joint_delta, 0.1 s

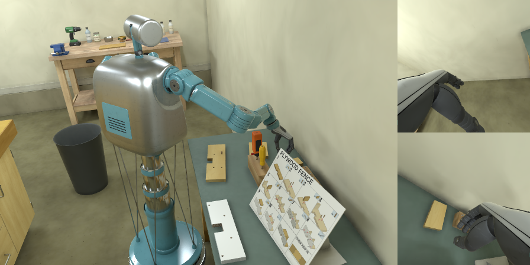R joints 2 67 -18 95 31 -76 84, 353 -571 121, -15 2 -99, 40 -91 -8, 19, tips 15 30 125, 24 64 125, 6 63 125. L joints 39 43 -35 128 34 -97 50, 444 218 293, 0 0 -100, -100 0 0, 96, tips 15 12 123, 21 -106 124, 4 -106 125. Torso joints 435. Base. Camera -1029 -1204 1055, 67 57 -47, 61 -79 -8

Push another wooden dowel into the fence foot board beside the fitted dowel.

R461513524431493554522501t501500500i500500500m500500500 B500500500
